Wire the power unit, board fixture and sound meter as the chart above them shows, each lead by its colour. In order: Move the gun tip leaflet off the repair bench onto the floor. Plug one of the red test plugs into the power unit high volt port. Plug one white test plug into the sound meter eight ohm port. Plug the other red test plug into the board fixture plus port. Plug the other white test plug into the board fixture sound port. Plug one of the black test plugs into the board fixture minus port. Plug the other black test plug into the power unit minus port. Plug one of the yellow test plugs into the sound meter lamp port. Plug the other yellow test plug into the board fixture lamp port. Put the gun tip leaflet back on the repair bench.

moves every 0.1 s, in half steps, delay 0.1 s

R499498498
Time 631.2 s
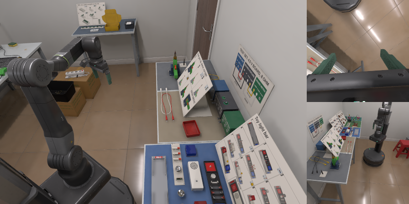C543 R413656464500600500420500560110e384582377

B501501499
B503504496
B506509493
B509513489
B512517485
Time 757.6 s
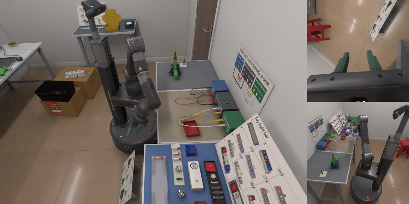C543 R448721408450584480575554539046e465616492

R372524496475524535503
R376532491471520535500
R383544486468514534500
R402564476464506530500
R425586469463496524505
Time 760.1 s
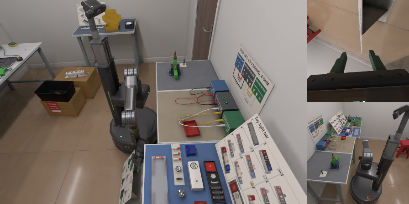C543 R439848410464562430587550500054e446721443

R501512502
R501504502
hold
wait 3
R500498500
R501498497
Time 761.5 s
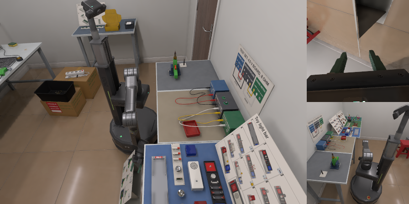C543 R439851410464562430587550500054e446724443

R500510500e500512500
hold
hold
hold
hold
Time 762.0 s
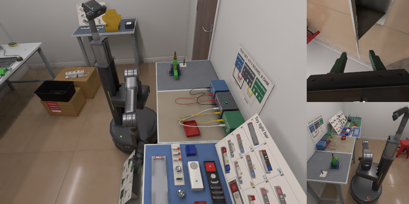C543 R439852409464562430587550500054e446725443

R492512502500500500494
R483526502500500500484
R477538503
R475542504500500500476
R475542504
R479536502500500500497
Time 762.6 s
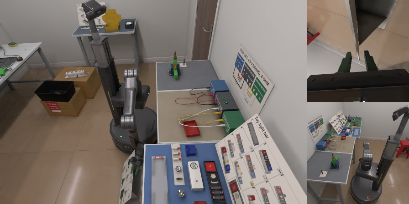C543 R434861410464562430587550500030e439735445

R485526501
R490516503
R494506501
hold
hold
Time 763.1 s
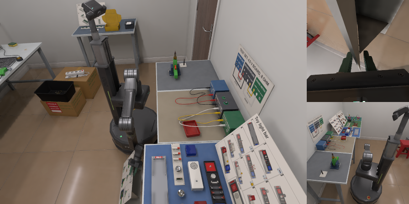C543 R430866410464562430587550500027e436739447

R501500502500500500472
hold
hold
hold
hold
hold
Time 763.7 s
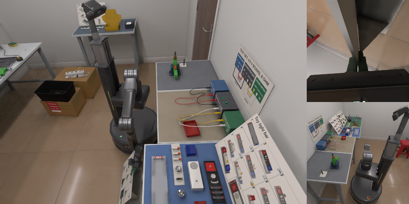C543 R430866410464562430587550500003e436739447

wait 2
R502478499
R502458499
R498438496
R499430498
R500416496499500503500
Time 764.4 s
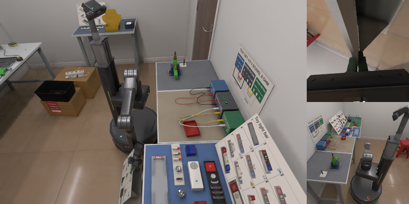C543 R430857410465563431587549500003e436732445

R501406493
R500392491
R501382488
R501378488
R501376488
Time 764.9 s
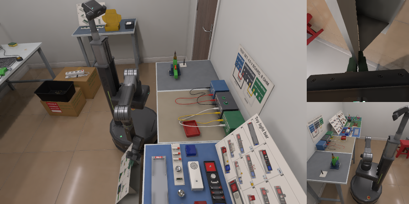C543 R431826407464563431587550501003e437699442

R500374487
R500374487
R501374488
R501374488
R501374488
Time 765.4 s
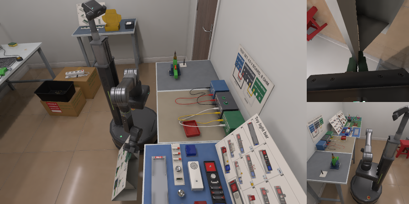C543 R431792404464563431587550501003e438665450

R500376487
R501376488
R501374488
R501374488
R501374488
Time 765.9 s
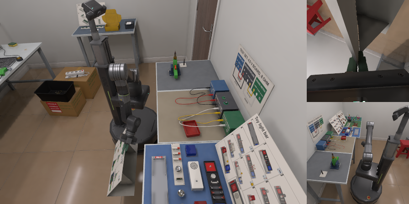C543 R431762401464563431587550501003e439641464

R501374488
R501374488
R501374488
R500374487
R501374488
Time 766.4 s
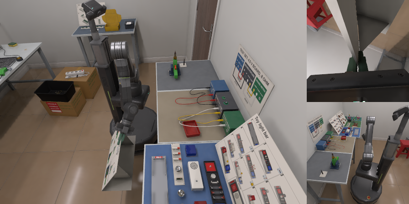C543 R431729398465564431587549501003e442619487

R501372488
R503372487
R503372487
R503372489
R508372494
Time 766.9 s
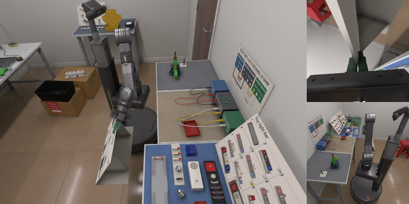C543 R432696395465564431587549501003e447607508

R513372498
R517372503
R525376510
R533380517
R543386527
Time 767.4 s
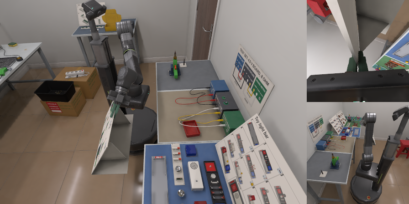C543 R437663396464564432587550501003e448602523

R555394537
R567406547
R576420556
R585440564
R590456571
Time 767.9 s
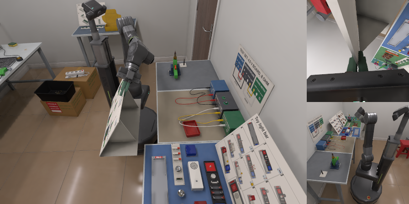C543 R456637410464563431587550500003e448600537

R595472575
R596486577498500501500
R595498580
R595508580
R595516580
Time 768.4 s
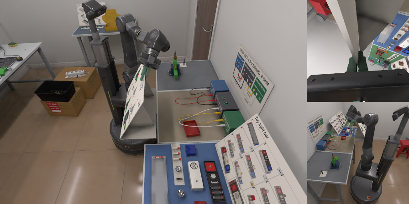C543 R481634431464563431587550500003e447599544

R593520581
R593522581
R595522580
R594524578
R592524579
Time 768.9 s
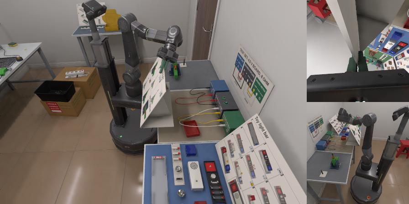C543 R504639451464563431587550500003e450599545

R593524581
R595524580
R594524578
R591524577
R584528572
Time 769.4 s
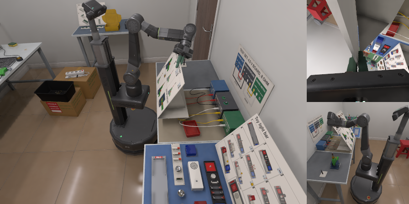C543 R531646475464563431587550500003e466602545

R577534562
R562544547
R549554534
R535562520
R531560513
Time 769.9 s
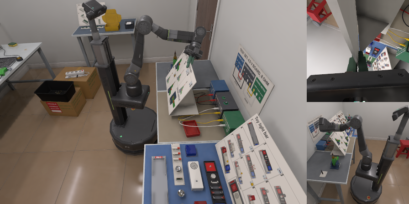C543 R546657487464563431587550500003e478605546

R533544508
R539524507
R546508506
R548502507
R547500505
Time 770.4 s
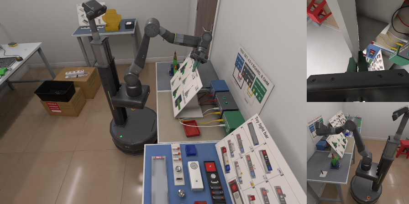C543 R558665489462561431586552499003e493612546

R545500504
R537500501
R526500502
R514502502
R506502499
